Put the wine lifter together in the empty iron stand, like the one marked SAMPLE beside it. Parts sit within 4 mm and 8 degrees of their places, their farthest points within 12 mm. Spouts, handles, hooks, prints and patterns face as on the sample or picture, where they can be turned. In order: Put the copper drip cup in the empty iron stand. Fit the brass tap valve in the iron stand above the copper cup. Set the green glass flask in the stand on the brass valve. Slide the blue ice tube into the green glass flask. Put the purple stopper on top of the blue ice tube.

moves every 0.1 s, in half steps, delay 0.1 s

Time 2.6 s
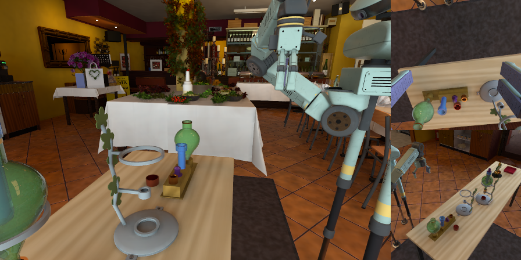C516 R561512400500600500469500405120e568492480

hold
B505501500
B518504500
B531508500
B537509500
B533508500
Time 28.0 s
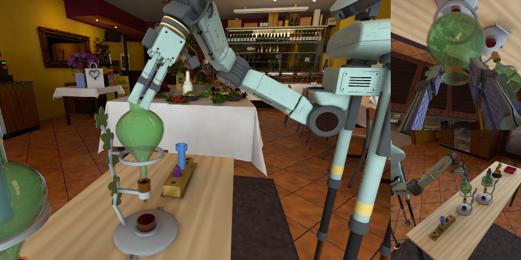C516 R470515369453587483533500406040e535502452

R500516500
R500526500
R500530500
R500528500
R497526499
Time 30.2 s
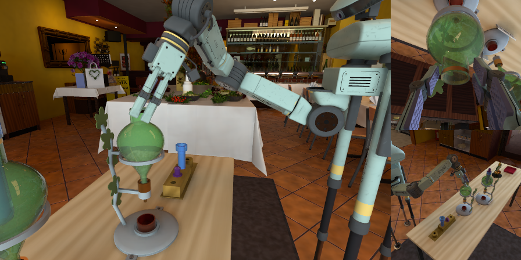C516 R470520369453587483533500406052e534505454

R517446563499500503500
R523472591500500504500
R527500604500500504500
R527528604499500503500e527536609
R525544600497500503507e530548607
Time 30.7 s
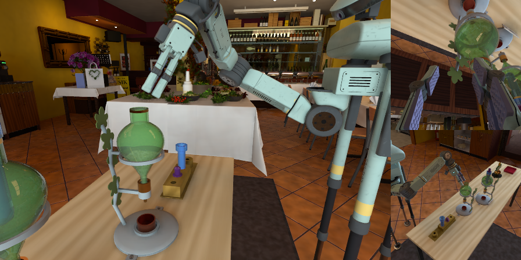C516 R474510384451585483533500406052e539503469

R525560594498500505500e535558603
R524570588498500505500e538564595
R521576581500500504500e541568587
R520582579499500503500
R521584576497500503500
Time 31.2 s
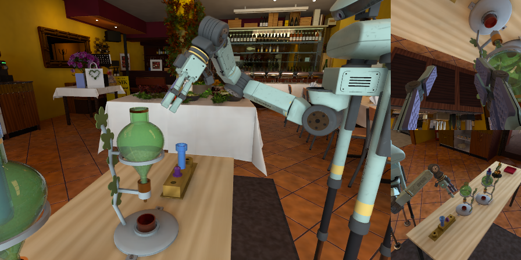C516 R481526411446582481533500406059e549518495

R521586576498500505500
R519584577498500505500
R519584577498500505500
R519578572498500505500
R518570564e564574535
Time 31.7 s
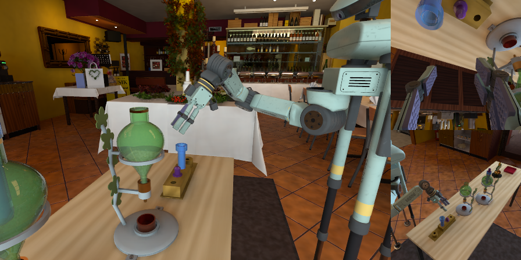C516 R487548432441578479533500406059e566539514

R512552547499500503500
R509534529
R504516514
R502504504
hold
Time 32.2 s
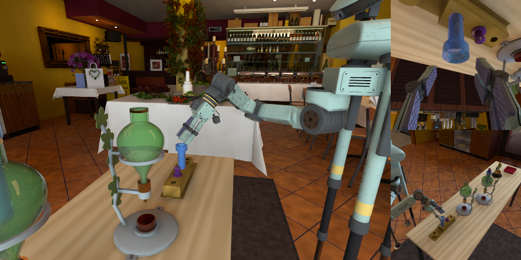C516 R490560442439576478533500406059e578552520

hold
R500520500
R500538500
R500542500
R500534500500502500480
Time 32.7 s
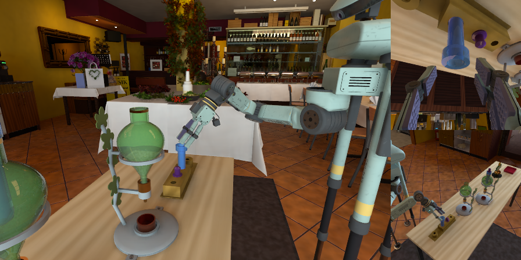C516 R490564442440577478534500406059e579554520

R500522500
R500510500500500500500
R500502500
hold
hold
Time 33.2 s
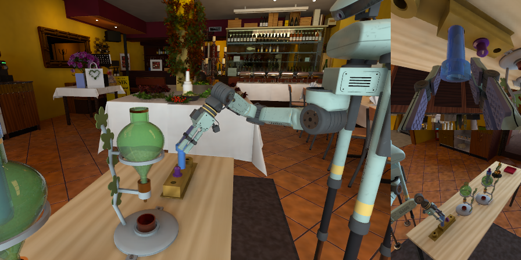C516 R490569443439577479533500406043e580557520

hold
hold
R500478500
R500450500
R499418498e479454498
R498398496e473442494
